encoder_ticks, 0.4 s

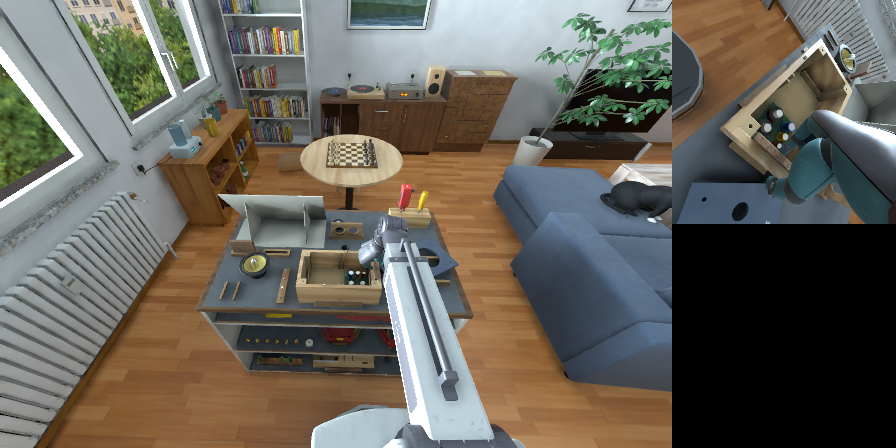R joints -2 87 39 14 -77 -94, 595 40 140, 20 -40 -90, 2 92 -40, 16, tips 14 18 123, 15 65 123, 7 33 70, -7 29 65, -15 31 56. Torso joints 694. Base. Camera 36 174 879, 73 2 -69, 2 -100 0
2025,3038,39,2202,1174,973,16,14,18,123,15,65,123,7,33,70,-7,29,65,-15,31,56,694,0,0,2048

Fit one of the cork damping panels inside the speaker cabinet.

2026,3015,40,2203,1196,967,15,14,18,123,16,64,123,7,33,70,-7,29,63,-15,31,56,694,0,0,2048
